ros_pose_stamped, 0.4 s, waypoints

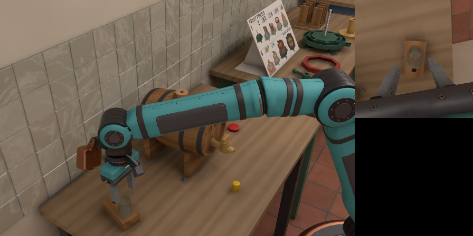R 663 521 124, 0 0 -100, -7 100 0, 57. Camera 56 1030 898, 52 -65 -56, -78 -62 -1
pose: {position: {x: 0.6628, y: 0.5209, z: 0.1236}, orientation: {x: -0.037, y: 0.999, z: -0.002, w: 0.001}}
gripper: {position: 0.0566}

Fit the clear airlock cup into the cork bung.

pose: {position: {x: 0.6621, y: 0.5244, z: 0.0740}, orientation: {x: -0.037, y: 0.999, z: 0.001, w: 0.001}}
